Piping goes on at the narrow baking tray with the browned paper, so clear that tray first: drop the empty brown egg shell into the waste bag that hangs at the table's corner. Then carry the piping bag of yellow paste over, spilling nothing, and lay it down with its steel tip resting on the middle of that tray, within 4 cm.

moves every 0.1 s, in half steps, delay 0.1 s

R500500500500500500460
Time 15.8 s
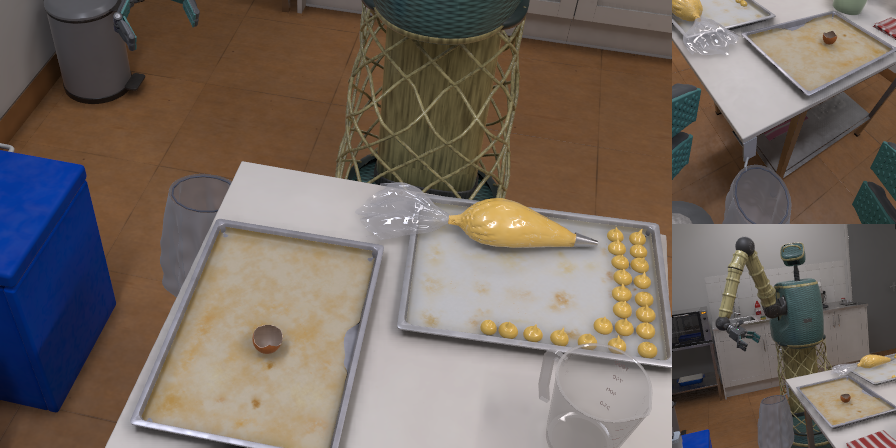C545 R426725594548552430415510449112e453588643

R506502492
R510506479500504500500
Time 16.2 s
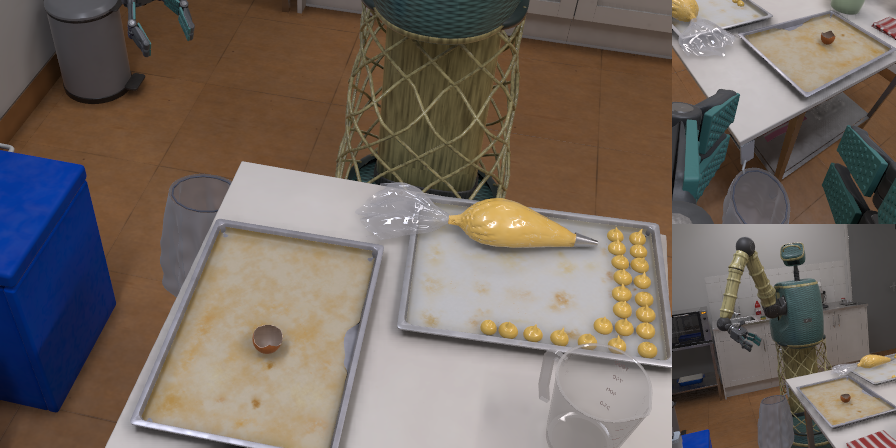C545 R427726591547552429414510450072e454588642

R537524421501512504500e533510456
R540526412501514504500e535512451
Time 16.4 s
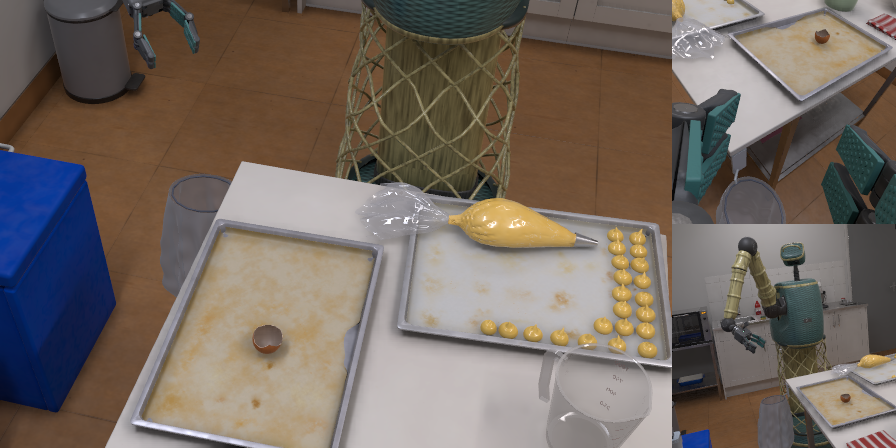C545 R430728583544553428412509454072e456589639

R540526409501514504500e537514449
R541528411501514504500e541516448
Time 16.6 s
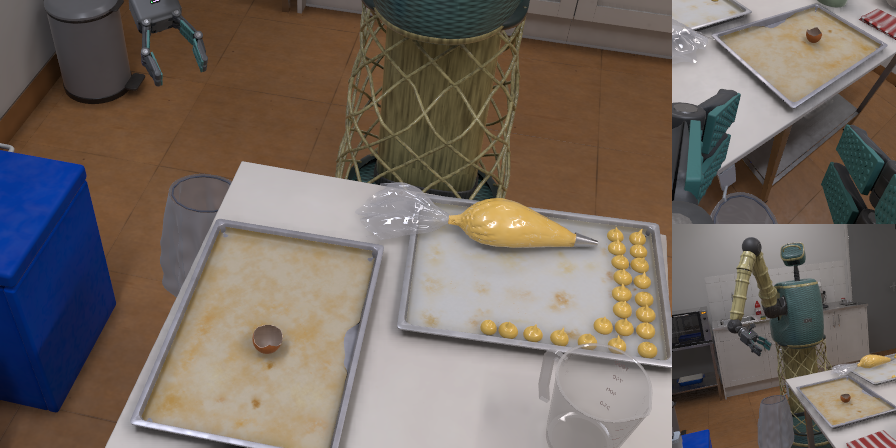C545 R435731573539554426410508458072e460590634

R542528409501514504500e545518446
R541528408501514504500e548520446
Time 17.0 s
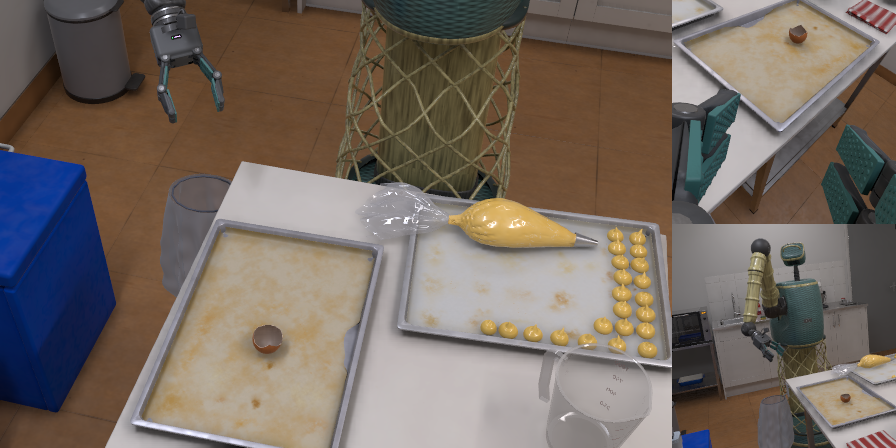C545 R444737553530556423406507467072e469594622

R542526407503516503500e558526445
R542526407501514504500e561528445
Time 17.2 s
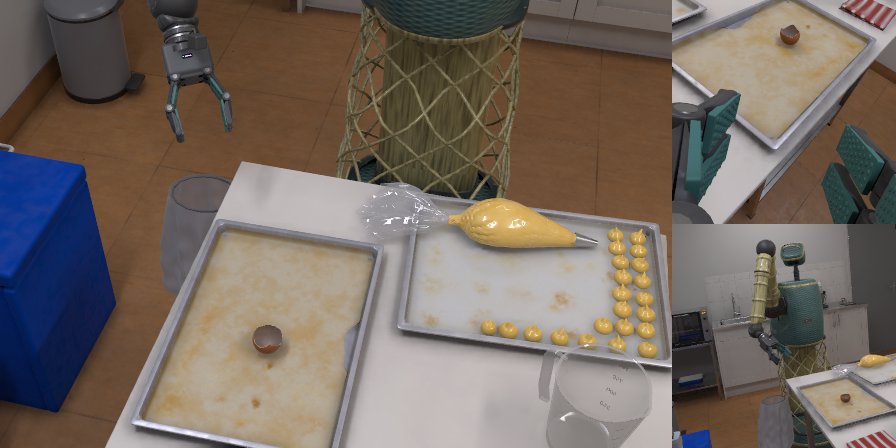C545 R448740543526558422404506473072e475597616

R541528408501514504500e564532448
R541528408501514504500e565534449
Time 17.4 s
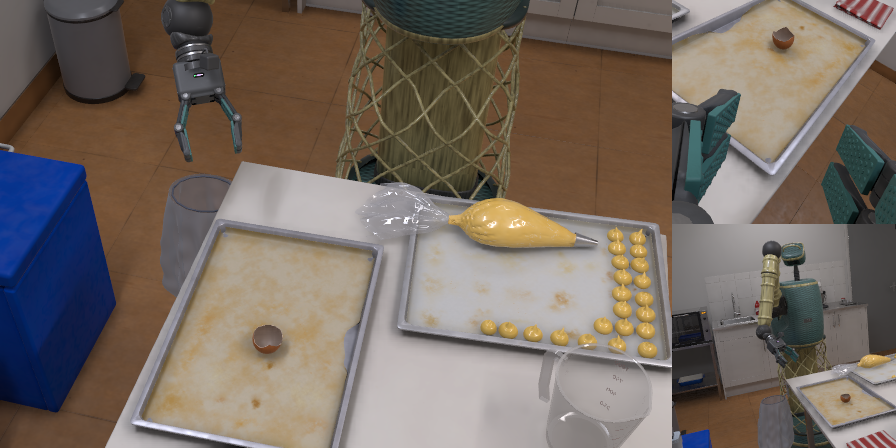C545 R453743533521559422403505478072e481600610

R541528408501514504500e565536452
R541526405503514503500e566538453
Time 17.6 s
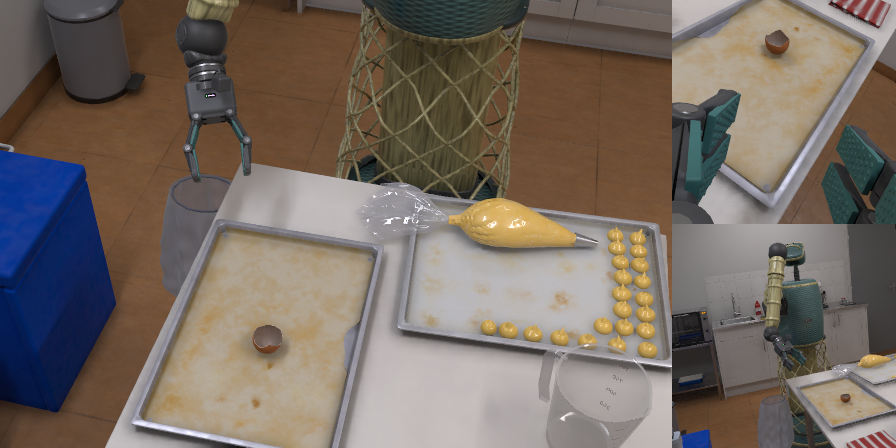C545 R457746523516559421402504483072e488604605

R541526405503514503500e566540456
R541528408501516504500e565542458
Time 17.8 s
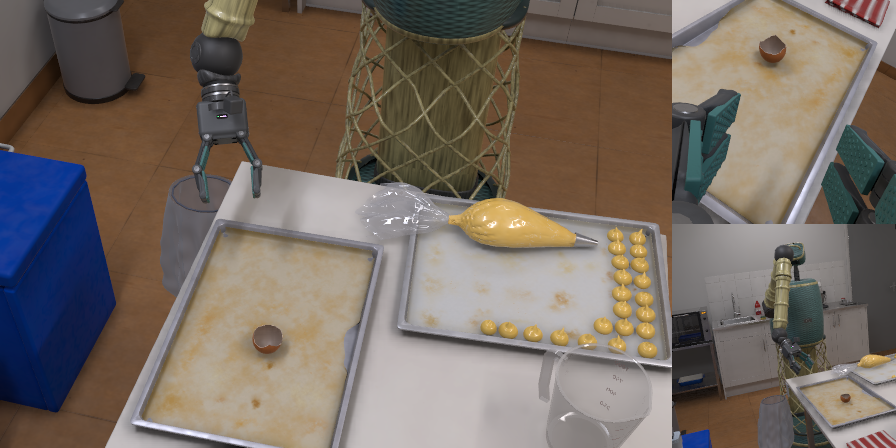C545 R461750513512561421401504488072e494608600

R541528408501514504500e564544462
R541526408503514503500
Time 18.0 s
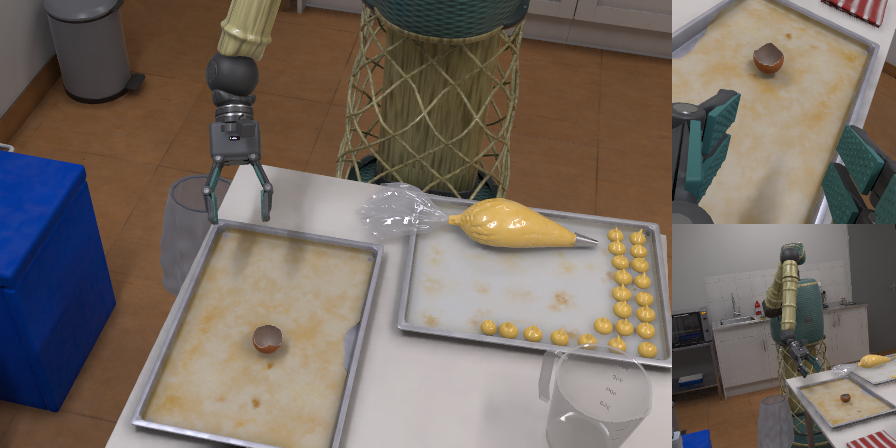C545 R466753503507562421400503493072e501612595

R542526407503514503500
R541526408503514503500
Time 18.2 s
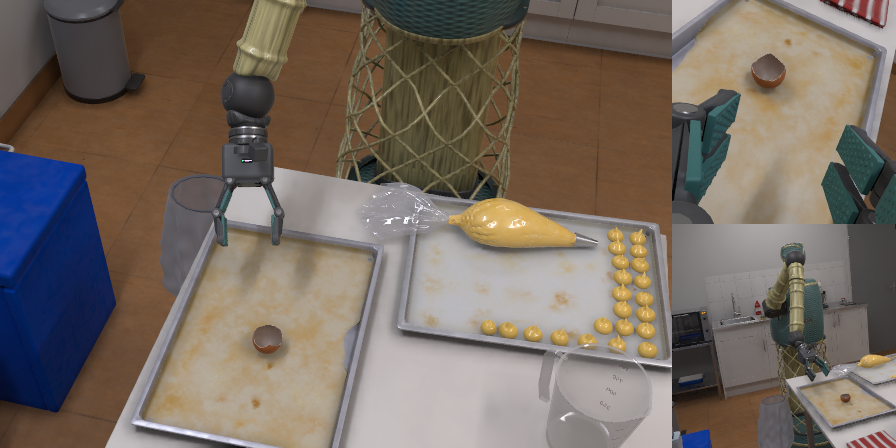C545 R470756493503563422400502498072e507618592

R538524417503514503500
R533520428500512503500
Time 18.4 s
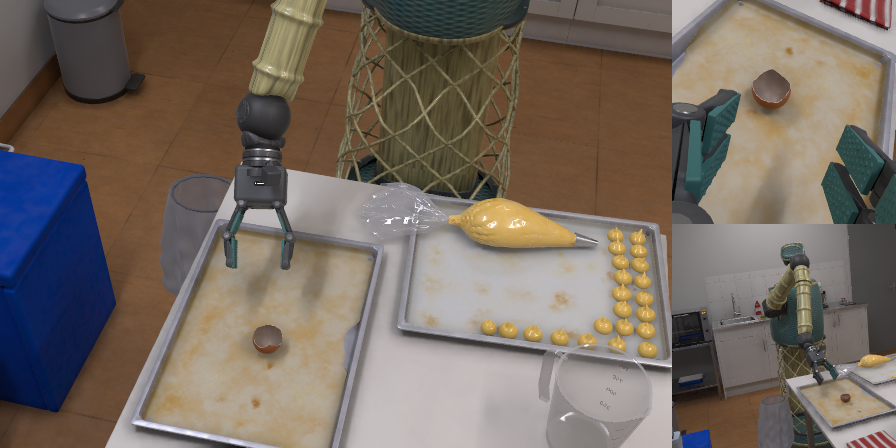C545 R475759483498564423400501503072e512623588

R525514446500508503500
R518510462501506501500
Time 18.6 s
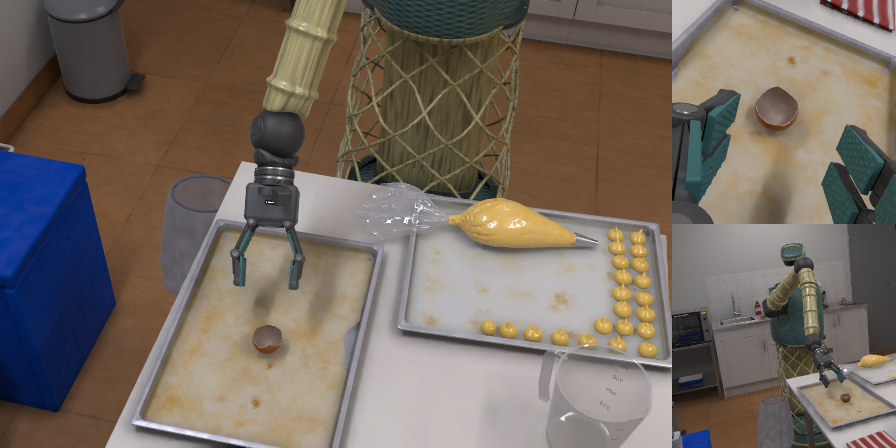C545 R478761476495564423400500507072e517628585

R510504479
hold
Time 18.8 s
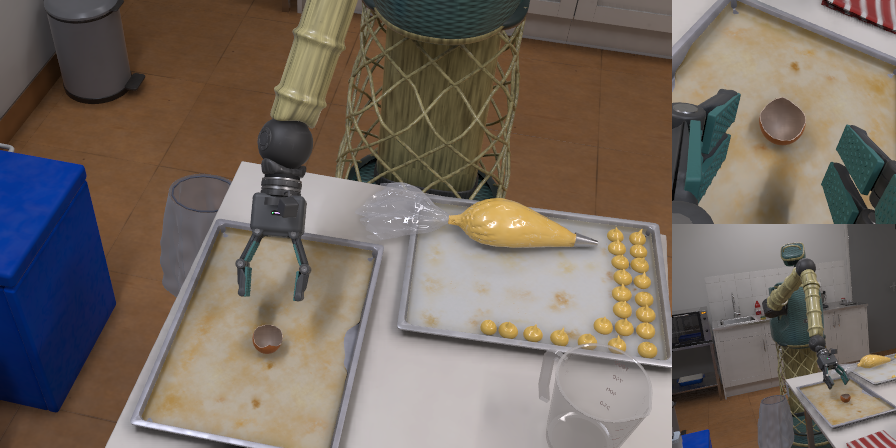C545 R480762473493565424400500509072e519631584

hold
R500498500
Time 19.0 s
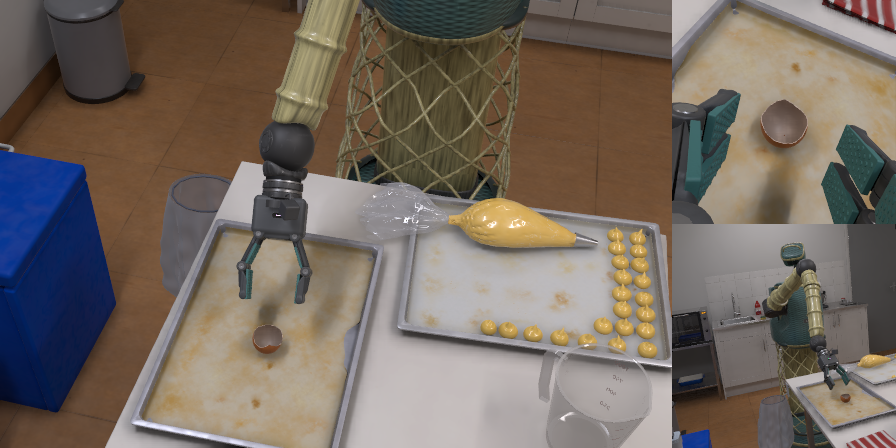C545 R480762472493565424400500509072e519631583

hold
R500502497
R499508487
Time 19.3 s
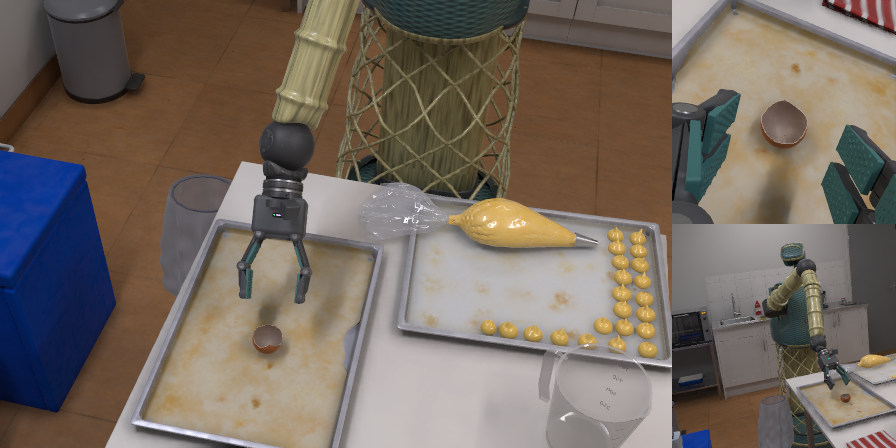C545 R480762472493565424400500509072e519631583

R496516476
R494530463
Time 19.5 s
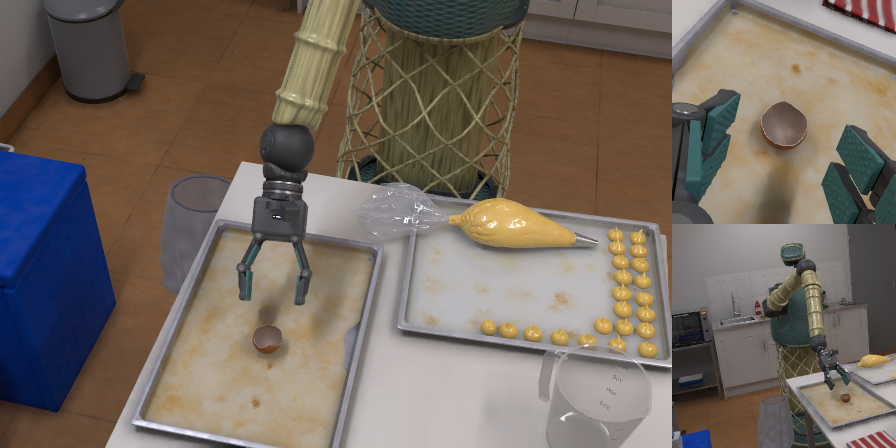C545 R480763471493564424400500509072e519633583

R494538455
R497532458497500500500
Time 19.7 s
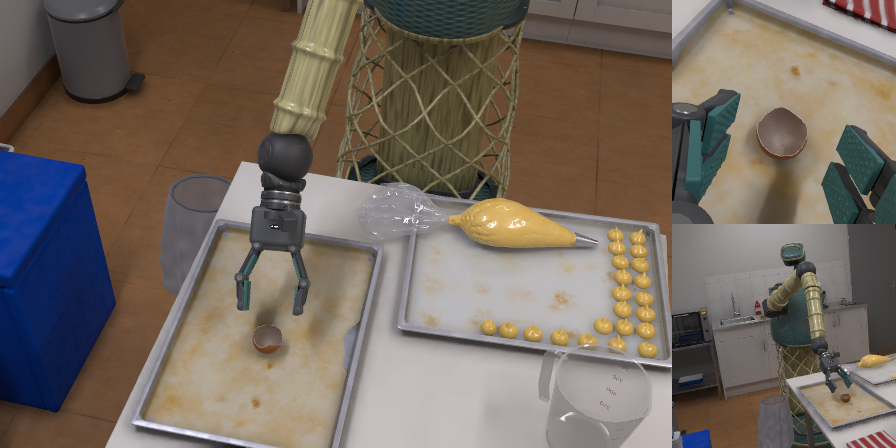C545 R479766467493565424400500509072e517636581

R499524467
R500518477
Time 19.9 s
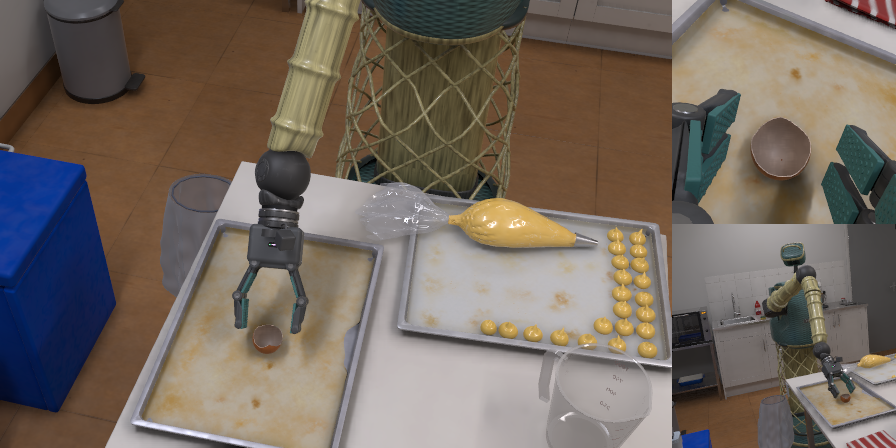C545 R478770462493564424400500510072e515641578

R497512483
hold
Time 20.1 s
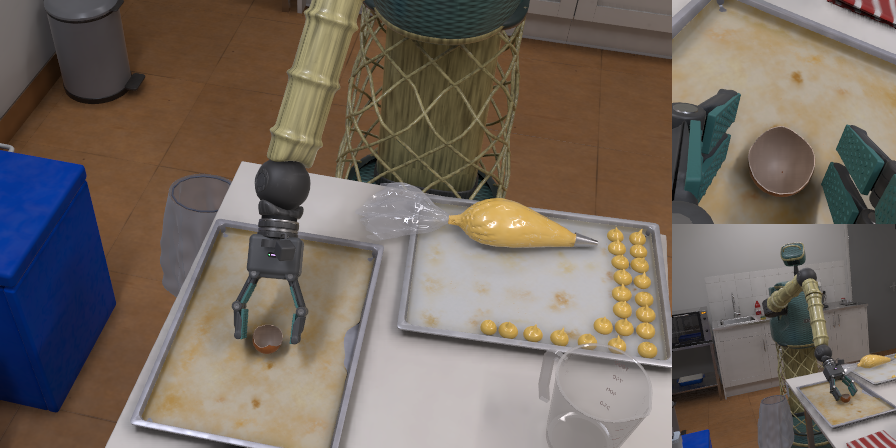C545 R478772460493564423400500509072e514645577

R500500497
hold
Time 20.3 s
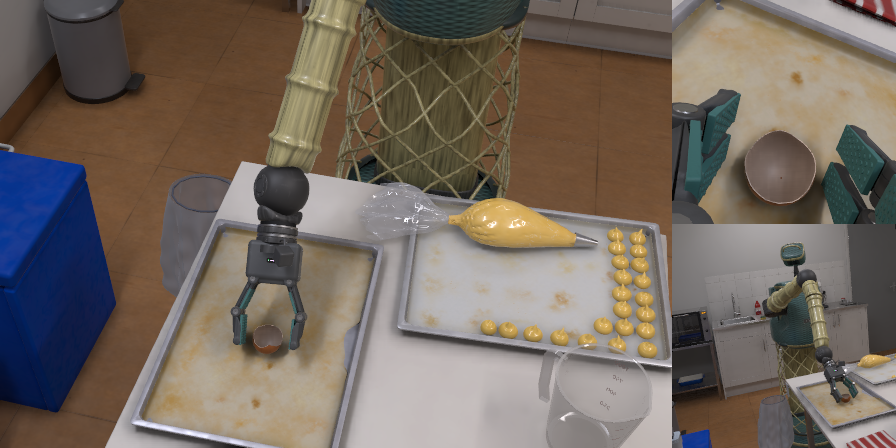C545 R478773458493564423400500510072e514646576

hold
R500500500500500500471
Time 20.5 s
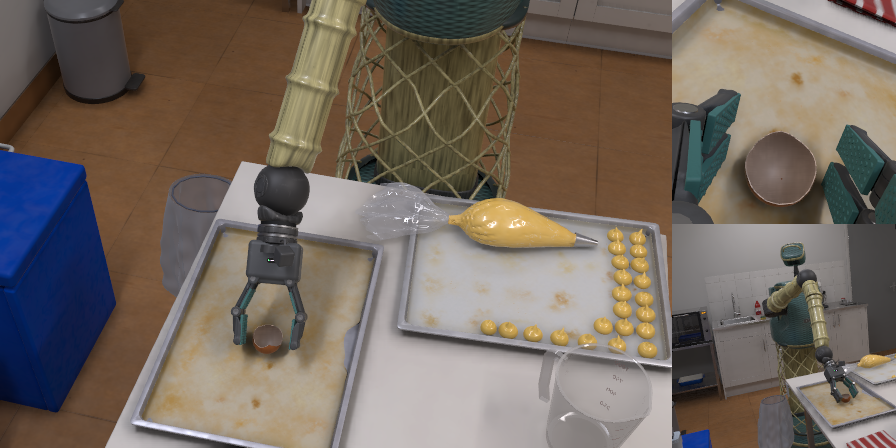C545 R478773458493564423400500509072e514646576

hold
hold
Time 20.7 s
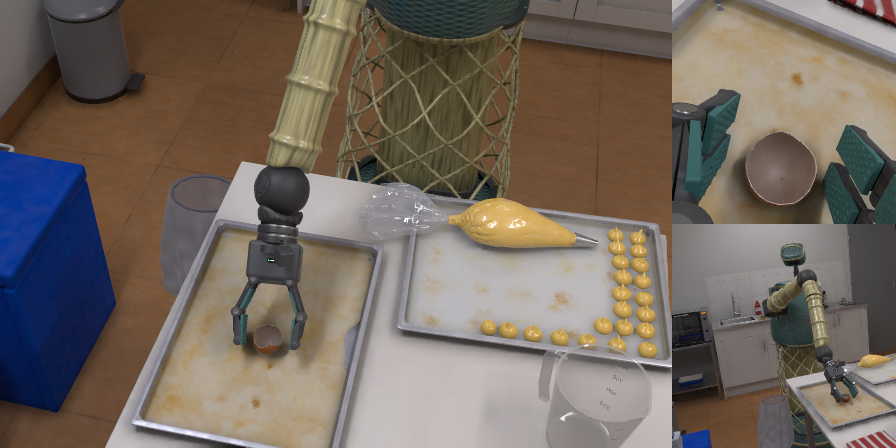C545 R478773458493564423400500509072e514646576

hold
R499496501500500500496
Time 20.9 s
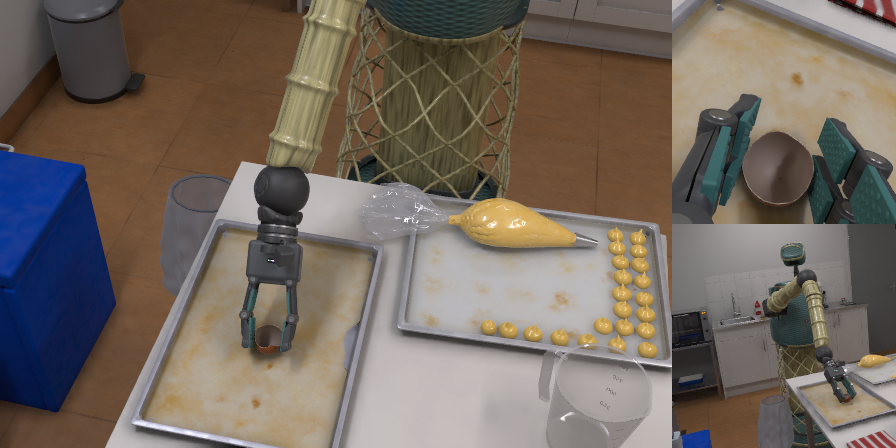C545 R478773458493564423400500509045e514646576

R499484504
R499468510
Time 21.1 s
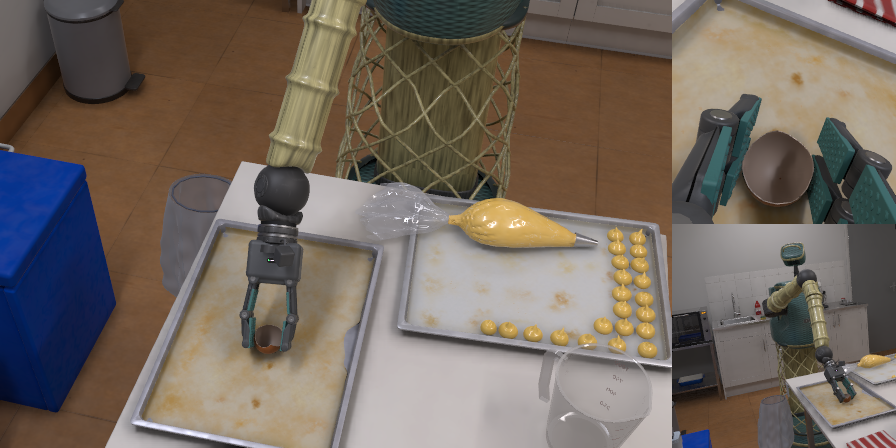C545 R478772458493564423400500509045e514646576

R493446524500498500500
R487434544
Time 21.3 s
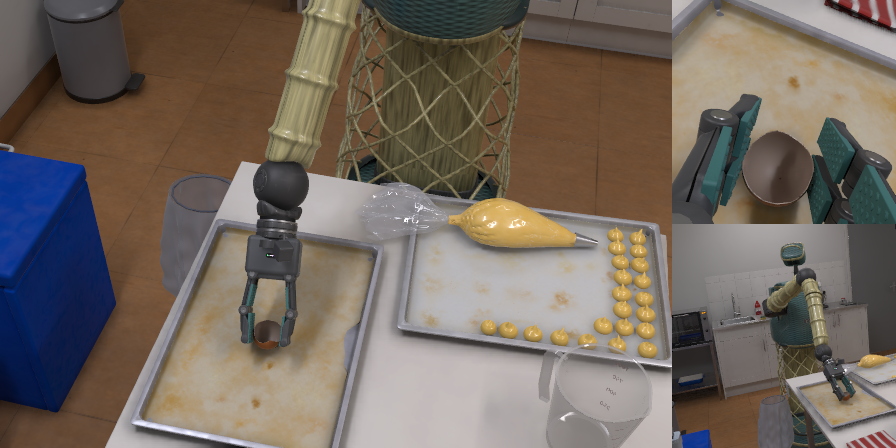C545 R478769459493564423400500510045e514643578

R479434566500496500500
R472450588
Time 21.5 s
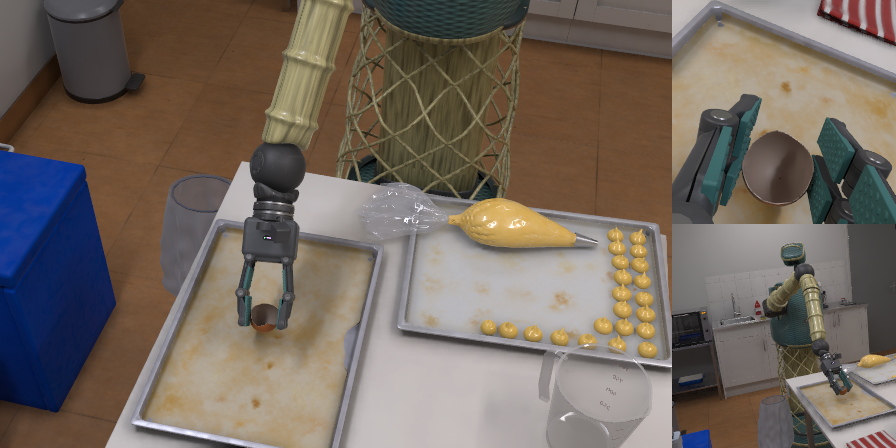C545 R476762464493564423400500509045e513635581

R467474598503496500500
R466492602
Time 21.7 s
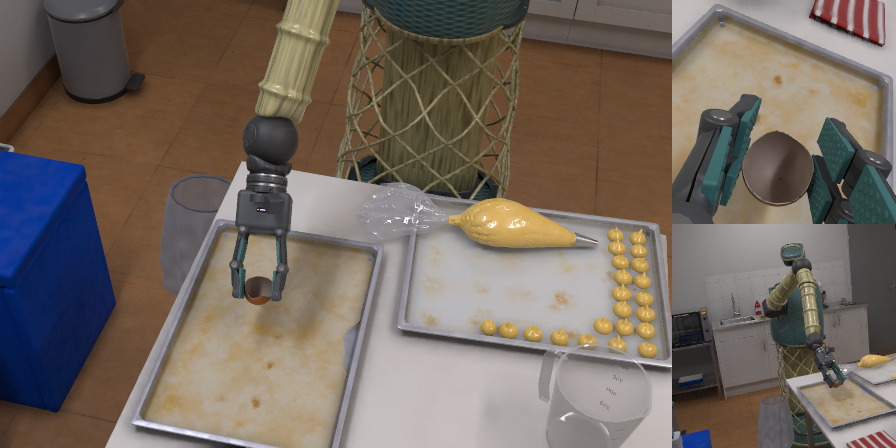C545 R473756473494563423400500507045e512627585

R463502605501498499500
R465504606500498500500
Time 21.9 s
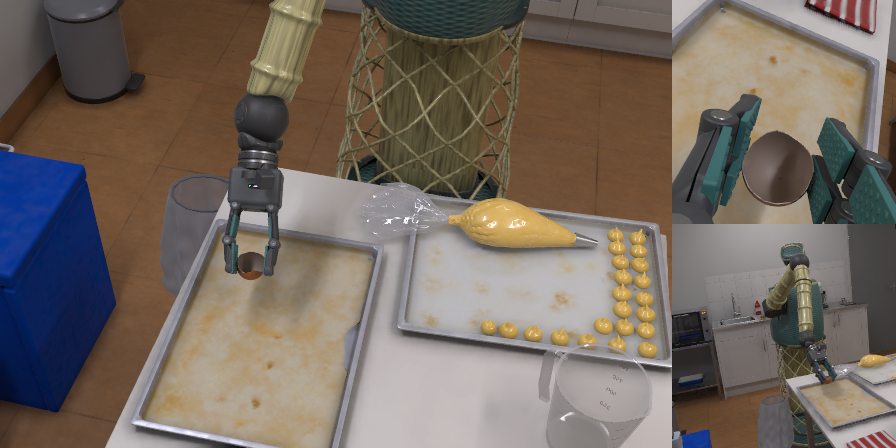C545 R470755484495564423400500506045e511622589

R465502606500496500500
R466502605
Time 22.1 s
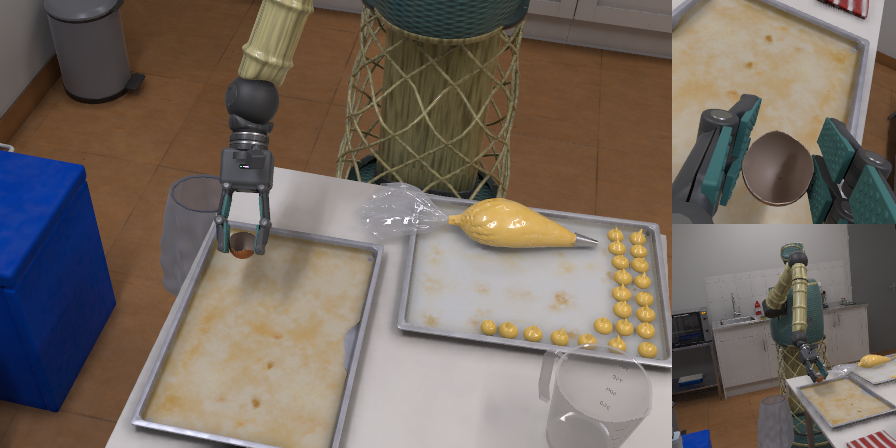C545 R466755495496564423400500505045e511618591

R465504606
R465504606501498501500
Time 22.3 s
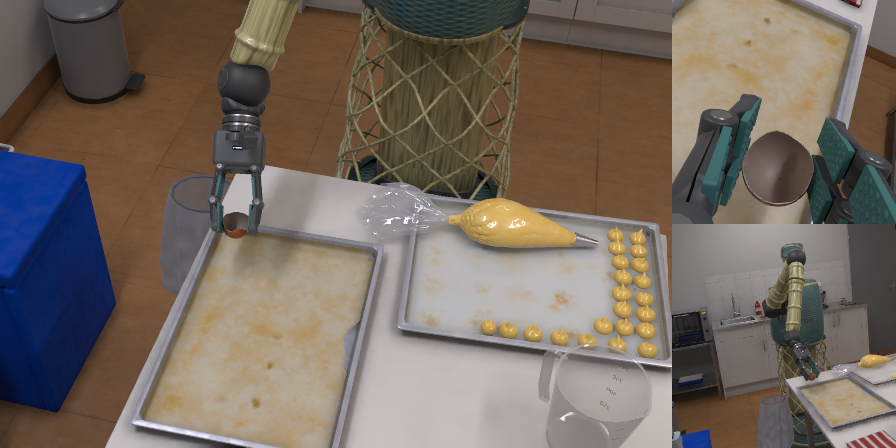C545 R462756506497564423400500504045e509615593

R466504607501496501500
R466502605
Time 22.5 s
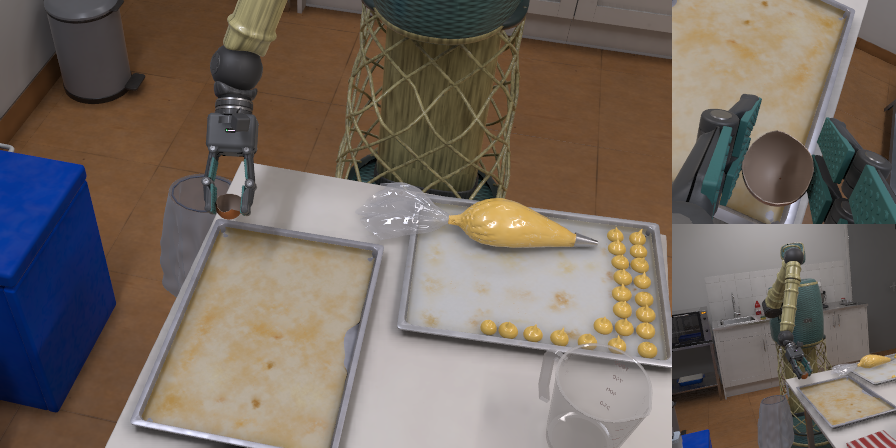C545 R458756518497564423400500503045e507613595

R465502606501498499500
R465504606501498499500
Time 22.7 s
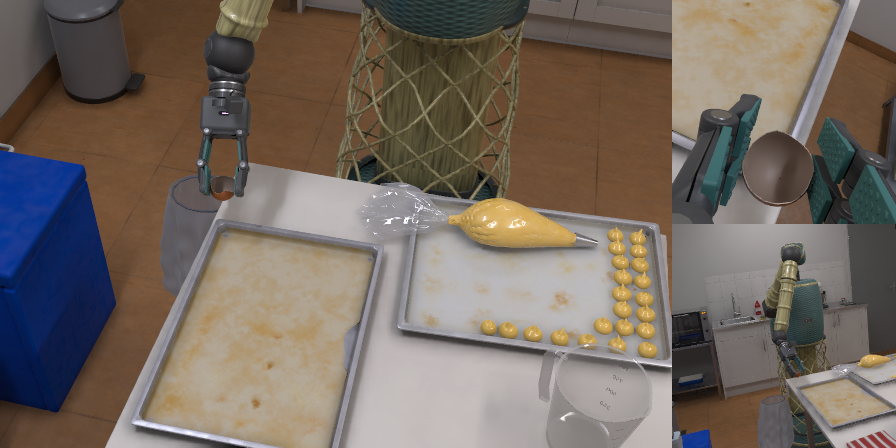C545 R455756529498564423400499502045e503611597

R466504605500498500500e453490513
R467506603500496500500e453496510
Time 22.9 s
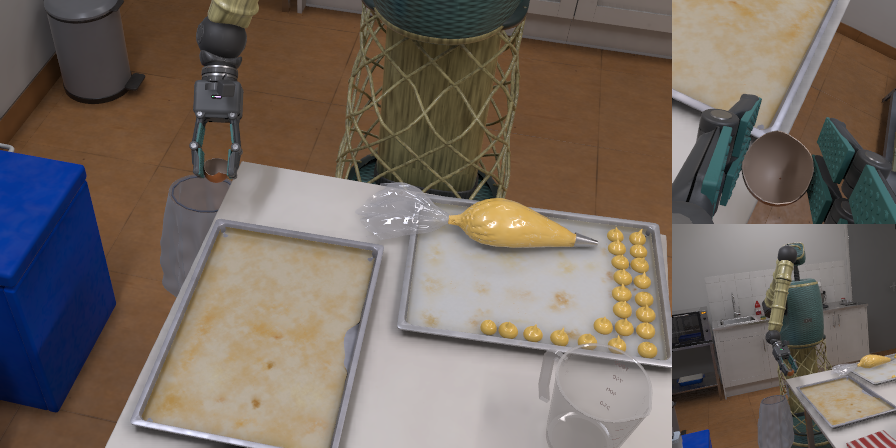C545 R451756541499564423400500502045e498609599

R467516600e443508503
R467532598501496499500e435522494
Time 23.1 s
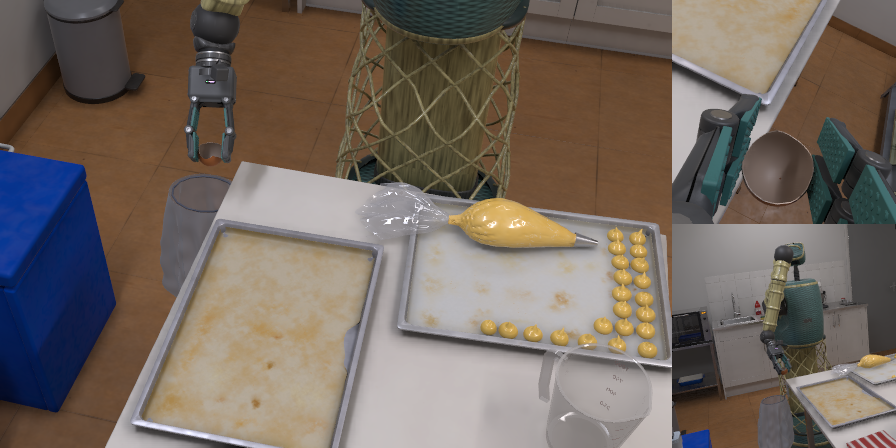C545 R447757552500564423400500500045e493608600

R470552586e429546480
R475568574501498501500
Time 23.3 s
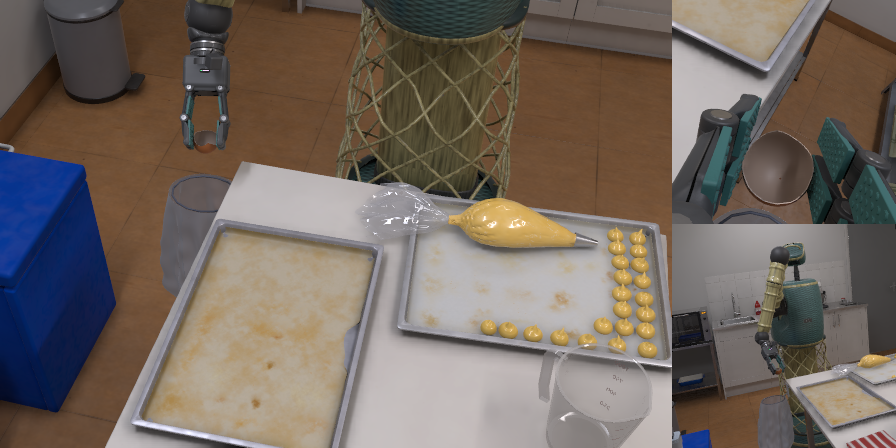C545 R444760563501564423400500499045e486611599

R482570555
R487564538500498500500
